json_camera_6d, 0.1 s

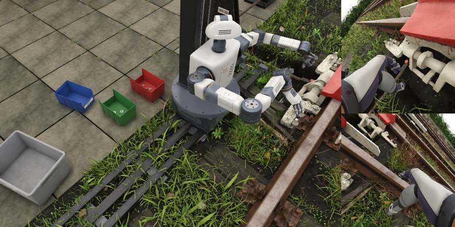R 680 -36 1557, 1 63 77, 77 49 -41, 96, tips 15 -12 123, 21 106 124, 4 106 125, -13 107 122, -28 104 102. L 1011 -355 2027, 1 64 77, -88 37 -29, 34, tips 15 -23 124, 24 -71 125, 6 -71 125, -10 -40 66, -21 -39 59. Base. Camera 1560, -1 -63 -77
{"right": {"position": [0.680, -0.036, 1.557], "rotation": [0.639, -0.599, 0.484, 0.769, 0.489, -0.410], "gripper": 0.096, "thumb": [0.015, -0.012, 0.123], "index": [0.021, 0.106, 0.124], "middle": [0.004, 0.106, 0.125], "ring": [-0.013, 0.107, 0.122], "little": [-0.028, 0.104, 0.102]}, "left": {"position": [1.011, -0.355, 2.027], "rotation": [0.467, 0.679, -0.567, -0.884, 0.367, -0.288], "gripper": 0.034, "thumb": [0.015, -0.023, 0.124], "index": [0.024, -0.071, 0.125], "middle": [0.006, -0.071, 0.125], "ring": [-0.010, -0.040, 0.066], "little": [-0.021, -0.039, 0.059]}, "base": [0.000, 0.000, 0.000]}

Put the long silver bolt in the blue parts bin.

{"right": {"position": [0.681, -0.036, 1.557], "rotation": [0.638, -0.598, 0.484, 0.770, 0.489, -0.411], "gripper": 0.096, "thumb": [0.015, -0.012, 0.123], "index": [0.021, 0.106, 0.124], "middle": [0.004, 0.106, 0.125], "ring": [-0.013, 0.107, 0.122], "little": [-0.028, 0.104, 0.102]}, "left": {"position": [1.011, -0.355, 2.028], "rotation": [0.467, 0.679, -0.567, -0.884, 0.367, -0.288], "gripper": 0.034, "thumb": [0.015, -0.022, 0.124], "index": [0.024, -0.072, 0.125], "middle": [0.006, -0.071, 0.125], "ring": [-0.010, -0.040, 0.066], "little": [-0.021, -0.039, 0.059]}, "base": [0.000, -0.006, 0.057]}
